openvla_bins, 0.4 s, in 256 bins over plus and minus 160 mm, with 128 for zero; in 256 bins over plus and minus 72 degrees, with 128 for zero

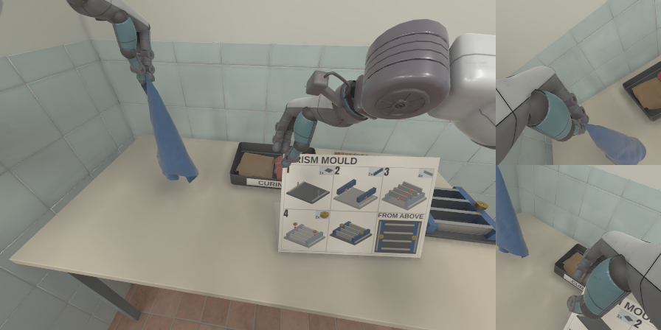R 83 -29 449, -30 73 62, -13 -67 73, 32, tips 21 31 153, 30 84 154, 6 84 154. L -254 -224 479, -1 74 67, -14 66 -74, 0, tips 19 -50 154, 33 -61 154, 6 -62 155. Base. Head 6 40. Camera 588, 0 -77 -64

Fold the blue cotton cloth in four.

106 126 141 126 133 151 69 128 128 128 128 128 128 128 128 128 127 129 128 129 144 141 1 128 128 128 128 128 128 128 128 128 128 128 128 128 128
